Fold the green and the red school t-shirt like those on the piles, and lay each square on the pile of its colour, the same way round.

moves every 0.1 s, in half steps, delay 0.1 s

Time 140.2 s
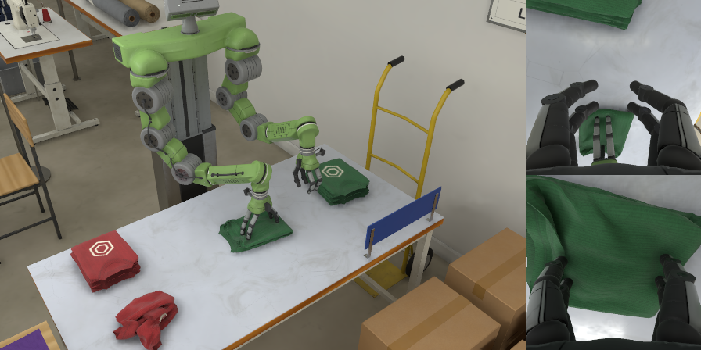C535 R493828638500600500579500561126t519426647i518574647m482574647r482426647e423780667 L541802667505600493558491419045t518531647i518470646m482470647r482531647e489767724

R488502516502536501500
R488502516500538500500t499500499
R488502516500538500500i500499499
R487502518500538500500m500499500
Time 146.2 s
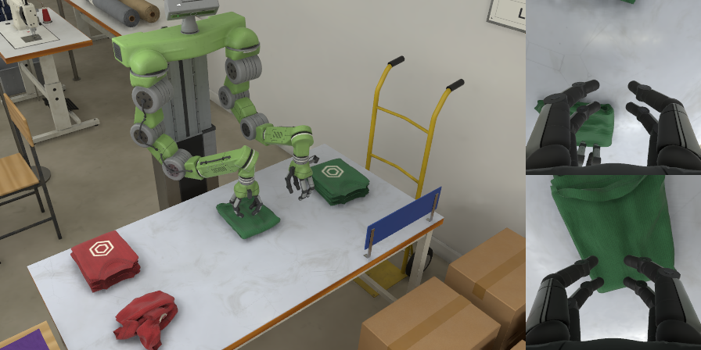C535 R481815644497600506594501534039t519471647i518526647m482526646r482474647e416776669 L532805660499600501558501419040t518528647i518472647m482472646r482528646e489764720

R498498485501464498500i500501500 L484506492
R498498485501464498500 L485504490502500501500
R499498487503464499500 L485506490502500501500
R499498487503464499500 L485506490503500502500
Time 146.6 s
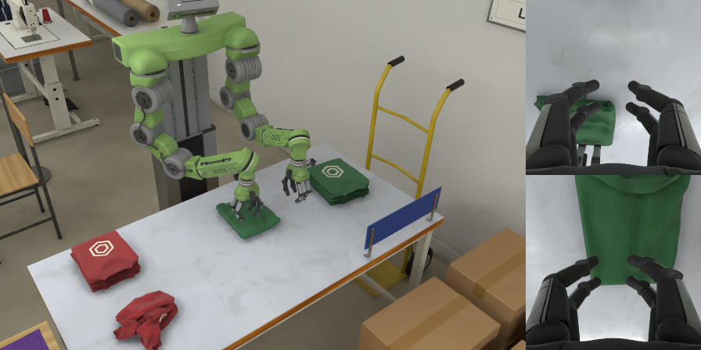C535 R481815641496600507582499558040t519472647i518528647m482527647r482472647e417774668 L529807658498600503559503419040t518528647i518472647m482472646r482528646e489764718

R500498488503464499500 L483508489
R499500490503464499500 L483508489503500502500
R499500490504464498500 L485508490
R499500490505464496500 L484506492502502504500
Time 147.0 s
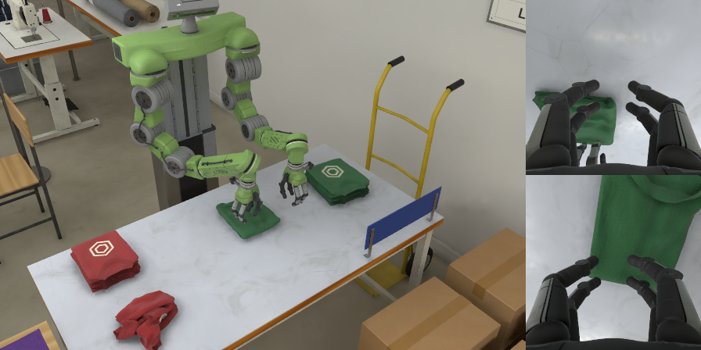C535 R481815638494599508563497577040t519472647i518528647m482527647r482472647e418771667 L526809656497600506558506419040t518528647i518472647m482472646r482528646e489764716

R500500488505466496500 L482508491502502504500
R500502488504466498500 L483508489
R499502490504464498500 L483510489502500501500
R499504490505464496500 L482510491503500502500
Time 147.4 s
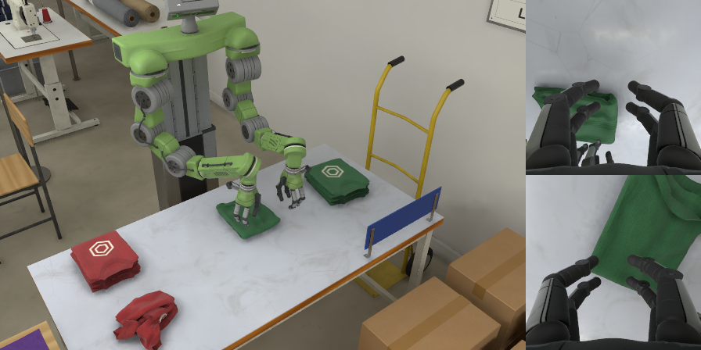C535 R481815636494599511541493591040t519472647i518528647m482528647r482472647e419770665 L522811653495600507558509419040t518528647i518472647m482472646r482528646e489765715

R499504490505464496500 L482510491503500502500
R499504490504464498500 L482512491503502502500
R499506490502466497500 L482512491
R501506491505466496500 L482512491501500503500
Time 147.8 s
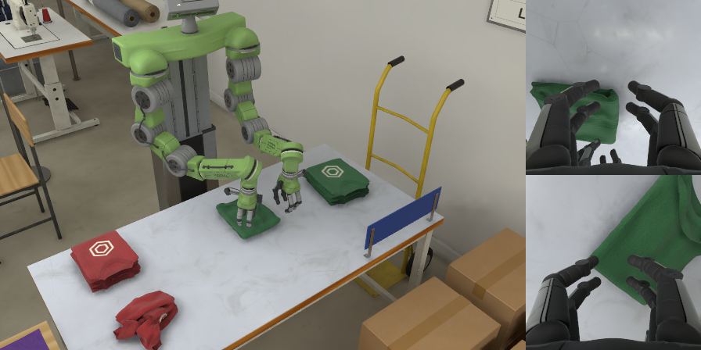C535 R481816633493599512515489598040t519472647i518528647m482528647r482472647e420768664 L519813651494599510557512419040t518528647i518472647m482472646r482528646e489765713

R501506491505464496500 L480512490502500504500
R501506491504464498500 L480512490
R501510491504464498500 L480514490503500502500
R501510491505464496500 L480514490
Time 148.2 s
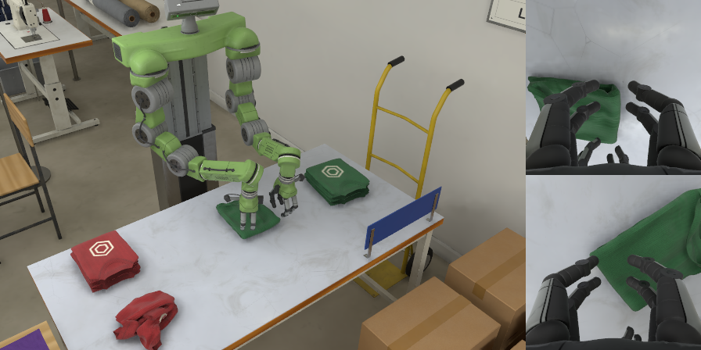C535 R482818631492599514489485598040t519472647i518528647m482528647r482472647e422767662 L515816649492599512557514419040t518528647i518472647m482472646r482528646e489766711

R501510491505466496500 L480514490503502502500
R501510491504466498500 L482512491
R501510491504464498500 L482514491503500502500
R501510494505464496500 L480514490502500504500
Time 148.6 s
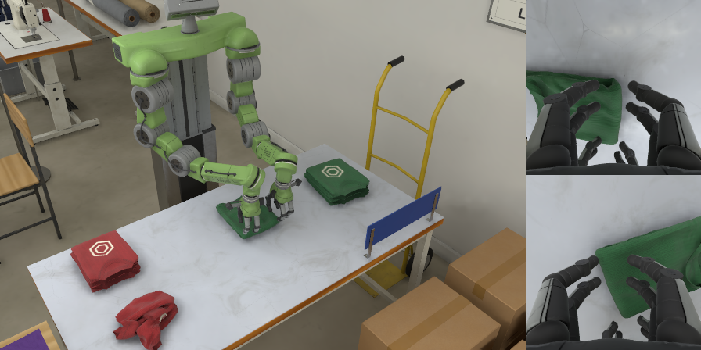C535 R482821629490598515463482591040t519472647i518528647m482528647r482472647e424766660 L511820647491599514556517419040t518528647i518472647m482472646r482528646e489767708

R500508496504470498500 L482512491
R500506496501478498500 L487508494
R499504497501488498500 L492506497500500500500
hold
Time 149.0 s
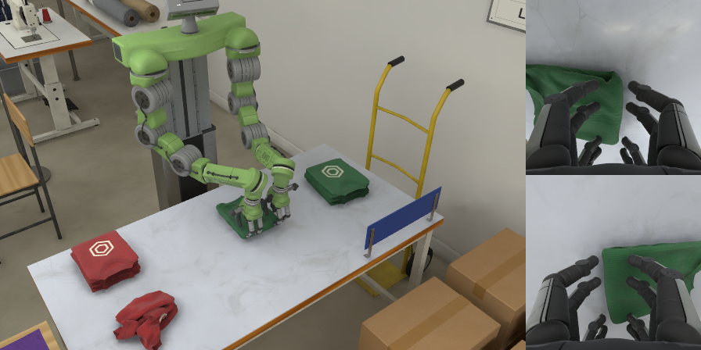C535 R483822627488598516446481582040t519472647i518528647m482528647r482472647e425766660 L508822645489598515555519419040t518528647i518472647m482472646r482528646e488768707

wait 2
R499498502
hold
R499504502 L499504502
R499510502 L499510502
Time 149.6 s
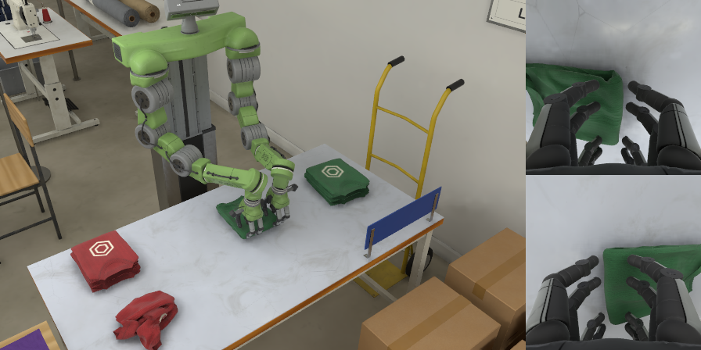C535 R483823627489598516445480581040t519472647i518528647m482528647r482472647e425766660 L508823645489598516555519419040t518528647i518472647m482472646r482528646e488768707

R499518502 L497518501
R499524502498500499500 L497524501
R499524502 L497524501
R499518502 L497518501
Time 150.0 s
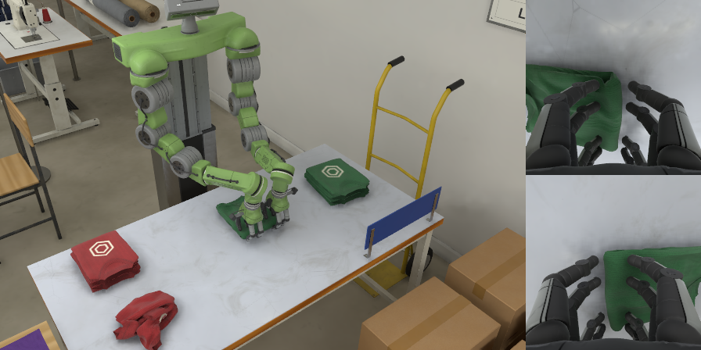C535 R483828628489598516445481581040t519472647i518528647m482528647r482472647e425768660 L508828645489598516555519419040t518528647i518472647m482472646r482528646e488771707

L499510502
hold
R499500502
hold
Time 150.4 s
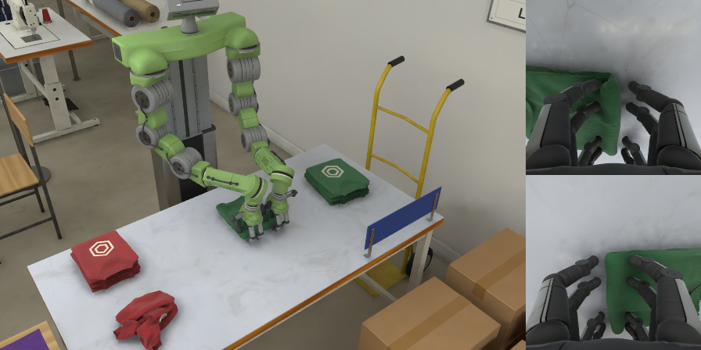C535 R483829628489598515445481581040t519472647i518528647m482528647r482472647e425769660 L508829645489598516555519419040t518528647i518472647m482472646r482528646e488771707

hold
L499500502
R497500501m500501500 L499502502
R497502501 Li500499500
R499502502
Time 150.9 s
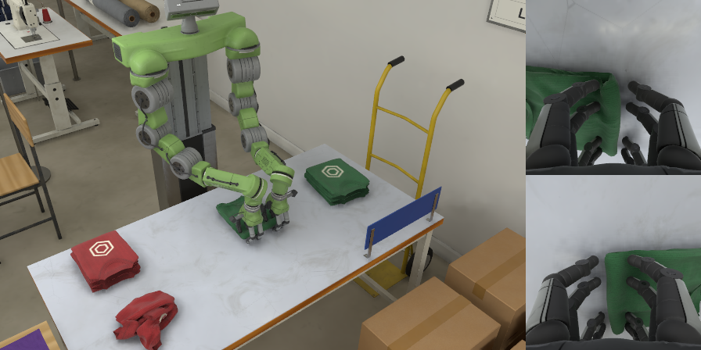C535 R482829627489598515445481581040t519472647i518528647m482528647r482472647e425769660 L508829645489598516555519419040t518528647i518472647m482472646r482528646e488771707

R499502502 L497502501
hold
hold
Rr500499500 Li500501500
R498502503502498501500t500505500i500495500m500495500r500505500 L498502503502500504500t500494499i500505500m500504500r500496500
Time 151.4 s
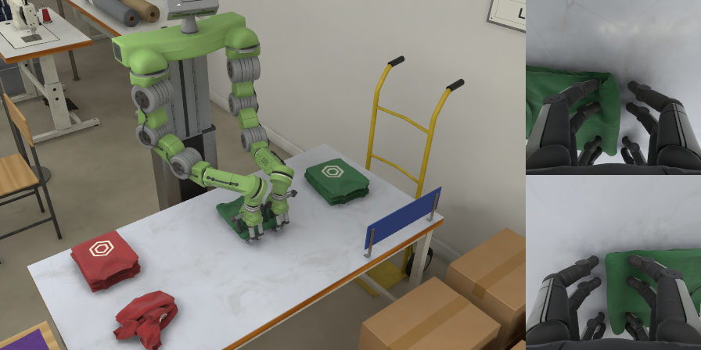C535 R483829627489598515445481582040t519472646i518528647m482528646r482472646e425769660 L508829644489598515555519419040t518528647i518471647m482472646r482528646e488771707

R497502505505498503500 L497502505504500505500t500494500
R496504507507500504500t500505500i500495500 L496502507507500504500i500505500m500504500r500496500
R494502506507500504500t500505500i500495500m500495500r500505500 L496500507507500504500t500496500i500505500m500504500r500496500
R494502506508500505500t500504500i500495500m500495500r500504500 L496500507507500507500t500495500i500505500m500504500r500496500
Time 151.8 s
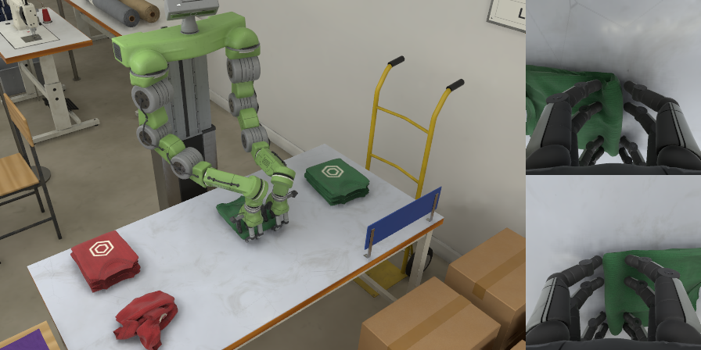C535 R482829628487597519445477580029t519479646i518523647m482523646r482478646e426768659 L507829645486597519555524420028t518521646i518477647m482476646r482524646e489770706

R494504506507500507500t500504500i500495500r500504500 L496502507507500507500t500495500i500505500m500504500r500496500
R496502507507500507500t500504500i500494500m500495500r500504500 L497500505508500505500t500496500i500505500m500504500r500496500
R496502507508500505500t500504500i500494499m500495500r500504500 L497500505507500504500t500496500i500505500m500504500r500496500
R494502506508500505500t500504500i500494499m500495500r500504500 L494502506506500506500t500496500i500505500r500496500
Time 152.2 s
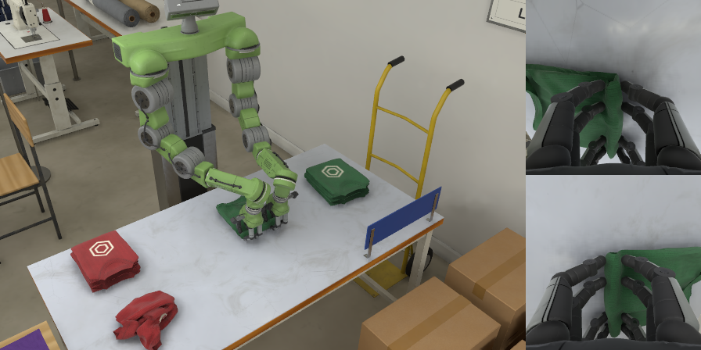C535 R482830629483595524446470579018t519484646i518518647m482518647r482482646e428766657 L506830646482595525553530421017t518515646i518482647m482481646r482519646e490768703

R494502506507500504500t500504501i500494500m500495500r500504501 L496502507506500506500t500496500i500505500m500504500r500496500
R494502506507500504500t500504501m500495500r500504501 L496500507508500505500t500496500i500506499r500496500
R494504506507500507500t500504500i500495500m500494500r500505500 L496502507508500505500t500496500i500506499m500504500r500496500
R494504506506500506500t500506500i500493500m500494500r500506500 Lt500495500i500506499m500504500r500496500
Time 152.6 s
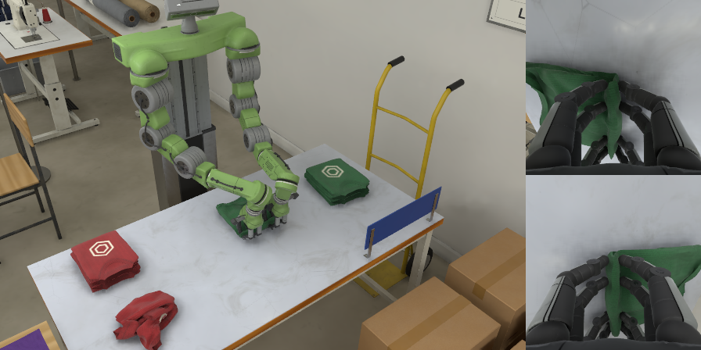C535 R481830630479593529447464577010t519488647i518514647m482515647r482486647e430765655 L505830647478593530552537423011t518511647i518485647m482484646r482516646e491767701

Rt500506499i500493499m500493499r500506499 L498500503502500501500t500495500m500504500r500496500
Rt500506500i500492499m500492499r500506500 Lt500495500i500507499m500505500r500495500
R498500503t500507499i500496498m500491498r500507499 L498502503t500499499i500502499m500505500r500495500
Rt500502499m500497498 Lm500506500r500495500
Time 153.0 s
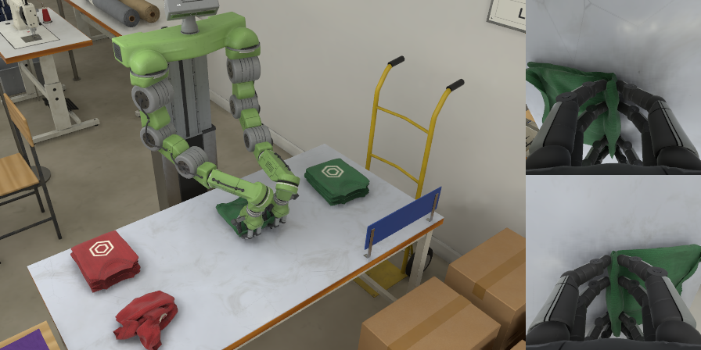C535 R481830630478593530448463577006t519491648i518513648m482513648r482488648e430764655 L505830648478593531552538423008t518509648i518485648m482486647r482512647e491766700

R496502502r500508499 Lm500507499r500494500
R496504502t500510495i500485494m500486494r500512494 Lm500508499r500494500
Rt500522489i500469484m500469484r500527484 Lt500499500m500503499r500493499
Rt500532480i500457470m500455470r500539470 L498502503500500500500i500503499m500505498r500496499
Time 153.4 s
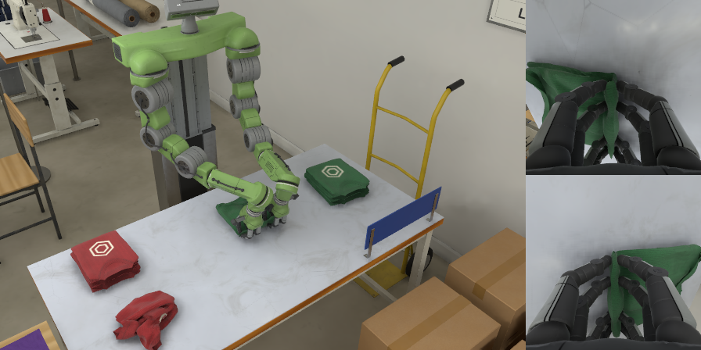C535 R480830631478593530448463577003t519493647i518512647m482512647r482492647e430764655 L505830648478593531552538423010t518510647i518484647m482486649r482510648e492766700

Rt500533478i500454466m500454466r500541467 Lt500487494i500520491m500523489r500480489
Rm500454467r500541468 Lt500476487i500536480m500539477r500465477
R498502499500500500500 Lt500469480i500544470m500547466r500456466
Lt500472481
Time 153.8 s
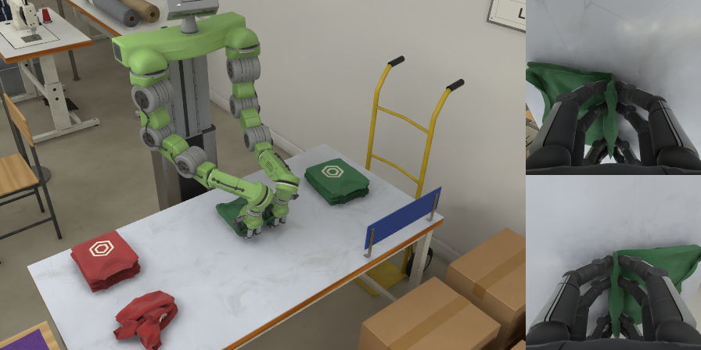C535 R480830631478593530448462576002t519494647i518512647m482511647r482493646e431764655 L505830648478592531552538423003t518507645i518487646m482489647r482508647e492766700

Li500542471
Lr500457467
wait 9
R499488502495500497500 L501488503497500498500
R499472502492500495500e493502507 L502474501492500495500e492486516
R498456499486500492500 L500458500486500489500
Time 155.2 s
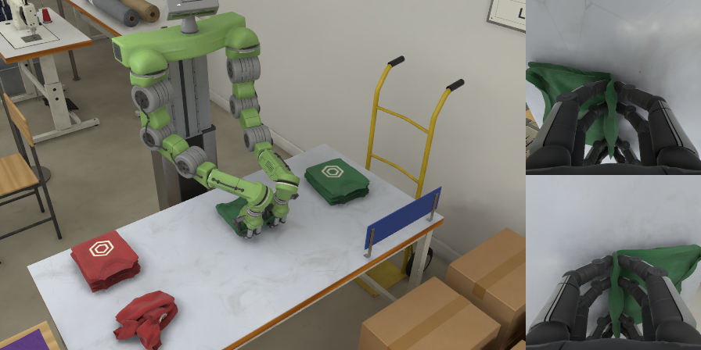C535 R481828631479594529447465577002t519494647i518512647m482511647r482493646e429765656 L505828648478593530552537423003t518506645i518487646m482489647r482508647e491765702

R498444499481502488500 L500446500482500487500
R501442498481502486500 L501442498482500487500
R505442496482500487500i500454467 L503442495482500487500
R508446491481500488500 L508446491482500487500
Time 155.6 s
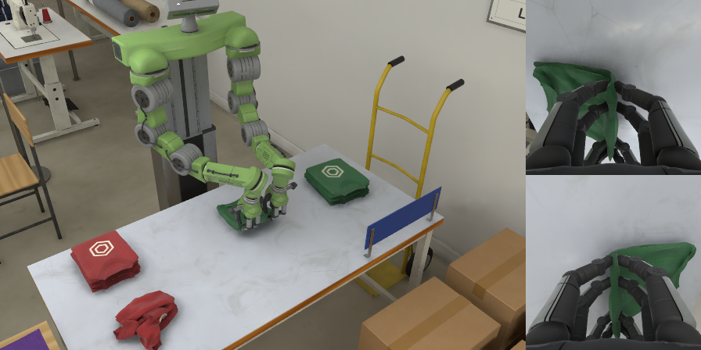C535 R481817630488598517445480581002t519494647i518512647m482511647r482492646e423763661 L506817647487598518555522419003t518506645i518487646m482489647r482508647e488763709

R512450489481500488500 L512448489482500487500
R514452490482500487500 L515450488482500487500
R515450488482500487500 L515450488482500487500
R513450487481500488500 L513450487481500486500i500541472
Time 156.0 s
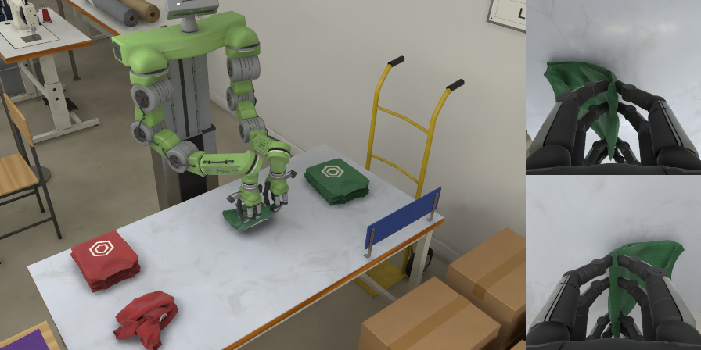C535 R484806627498600504444495583002t519494647i518511647m482511647r482492646e421763663 L509806644497600504556505417002t518506645i518488645m482489647r482508647e486762712

R516450486481500488500 L513452487481500486500
R516452486481500486500 L516452486481500488500
R518452483481500486500 L517450485481500488500m500544468
R519450481481500488500 L519446481482500487500
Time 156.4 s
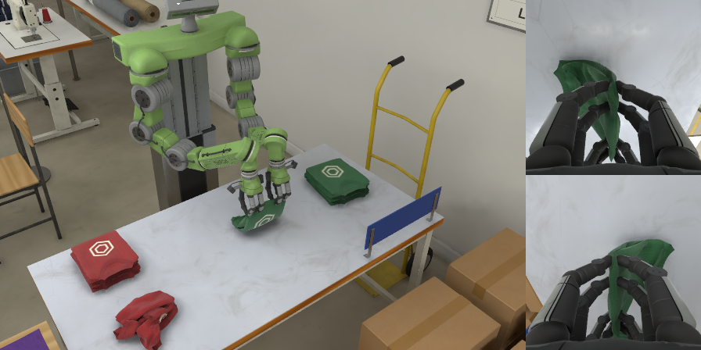C535 R488796623507599490445512582002t519493647i518511647m482510647r482492647e421762664 L513796640507599490556488418002t518507645i518488645m482490647r482509647e485763714

R520444479481500488500m500456468 L520444479481500486500r500456466
R523444479481500486500 L523444479481500486500
R524444477481500486500 L524444477482500487500
R525444475482500487500 L526446474484500488500
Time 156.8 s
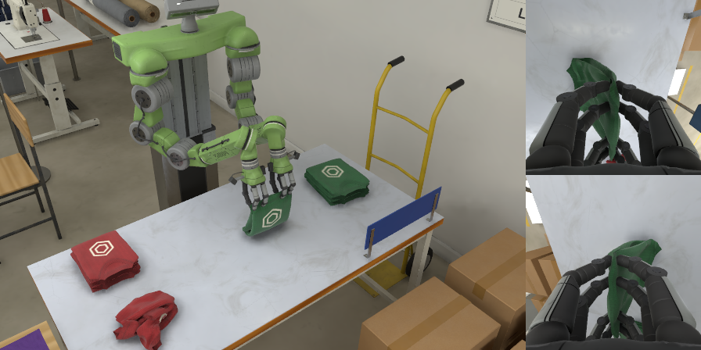C535 R493785618517596477446528580002t519493647i518511647m482510646r482492647e423761664 L518785635516596477554472421002t518507645i518488645m482490646r482509647e486762713

R526444474481500488500 L527446472482500487500
R527448472481500488500 L529448473482500487500
R529450473482500487500 L529448473482500487500i500540473
R530450471482500487500 L530448471482500487500
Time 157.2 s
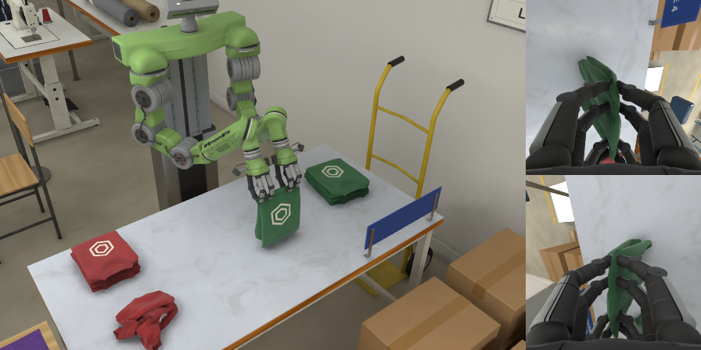C535 R499773612525590465450543575002t519493647i518511647m482510646r482491647e427759662 L524773629525591466550458425002t518507645i518488645m482490646r482509647e488761709

R531450470482500487500 L531450470481500488500
R532452468486500489500 L534454469483500489500
R535454467486500492500 L535454467487500490500
R536456466486500492500 L535456467489500491500
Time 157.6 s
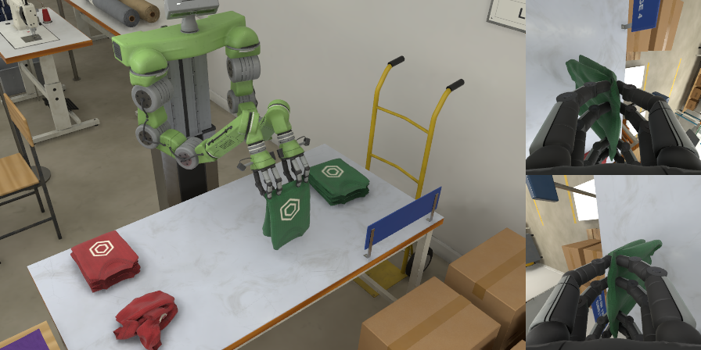C535 R507763604532584455454555570002t519493647i518511647m482510646r482491647e433757660 L532763621532584455547445431002t518507645i518489644m482491646r482509648e490759704

R537458467487498490500 L536456466486500492500
R536460466489498491500 L538460465486500492500
R536462466489500491500r500543467 L537462467489500491500
R531470472490500494500 L530470474491500492500
